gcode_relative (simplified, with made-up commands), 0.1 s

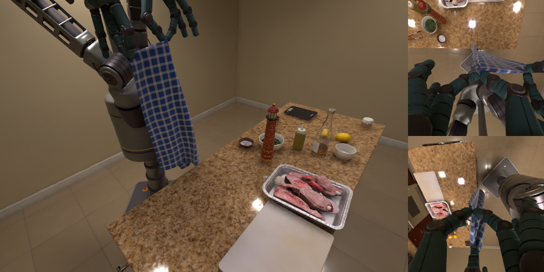R 167 -384 1574, 12 0 -99, -67 74 -8, 0, tips 0 -27 231, 37 136 228, 0 2 233, -37 124 233. L 301 -265 1609, 6 -6 -100, -70 -71 0, 0, tips 0 25 230, 37 -124 232, 0 -3 232, -37 -124 232. Camera 466 -1155 1679, -4 84 -53, 100 1 -6

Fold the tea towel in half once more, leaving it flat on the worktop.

T1 G91 G1 X0.0 Y0.0 Z0.0 A0.0 B0.0 C0.0 S0.0
